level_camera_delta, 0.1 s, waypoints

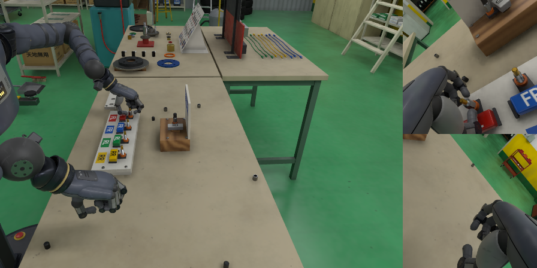R -196 497 473, 6 100 2, 87 -6 48, 15, tips 17 26 106, 17 68 108, 7 44 74, -10 40 66, -21 39 59. L -264 584 1079, 6 100 1, -98 6 -18, 11, tips 18 -28 106, 18 -65 108, 7 -43 74, -10 -40 66, -22 -39 60. Base. Camera 621, 2 52 85, 100 -3 0

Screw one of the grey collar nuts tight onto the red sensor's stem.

R500500500500499500499t500499501i500500500m500500500r500500500l500500500 L499500500501501500493t500495500i500505500m500500500r500500500l501500500 B499500500
